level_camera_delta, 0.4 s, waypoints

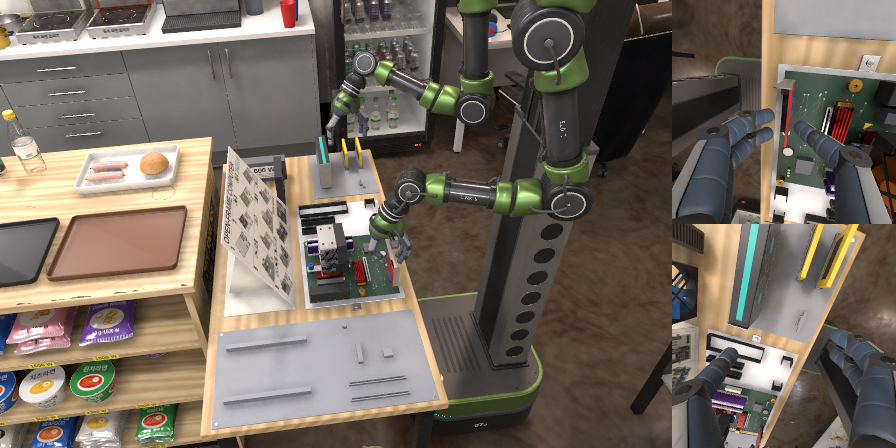R 0 874 1440, 0 100 0, 86 0 50, 102, tips 0 -60 145, 12 59 146, -12 59 146. L 108 974 981, 14 99 1, -98 14 -11, 21, tips 0 20 145, 12 -19 146, -12 -19 146. Base. Camera 1068, -3 65 76, 100 4 0

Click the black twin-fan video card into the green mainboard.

R500500500500500500501t500500500i500500500m500500500 L500476501500500500501t500500500i500500500m500500500 B500500500
